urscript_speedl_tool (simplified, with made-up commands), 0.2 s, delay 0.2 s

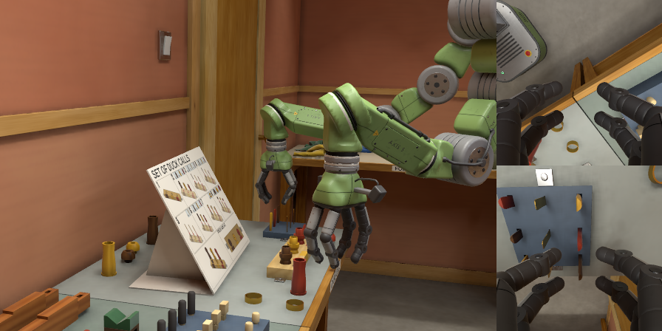R 94 378 1810, 4 99 12, -97 1 26, 36, tips 19 -26 146, 18 26 147, -18 26 147, -18 -25 147. L 164 318 1045, 0 100 0, -77 0 -64, 36, tips 18 26 146, 18 -26 147, -18 -26 147, -18 26 147. Base. Camera 1301, 0 15 99, 100 -3 0

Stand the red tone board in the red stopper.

right: speedl(in_tool([0.002, -0.001, -0.002, 0.00, 0.00, 0.00]), a=5)
right: rq_move(183)
right: set_thumb([0.000, 0.000, 0.000])
right: set_index([0.000, 0.000, 0.000])
right: set_middle([0.000, 0.000, 0.000])
right: set_ring([0.000, 0.000, 0.000])
left: speedl(in_tool([0.000, 0.000, 0.000, 0.00, 0.00, 0.00]), a=5)
left: rq_move(183)
left: set_thumb([0.000, 0.000, 0.000])
left: set_index([0.000, 0.000, 0.000])
left: set_middle([0.000, 0.000, 0.000])
left: set_ring([0.000, 0.000, 0.000])
set_base([0.000, 0.000, 0.00])
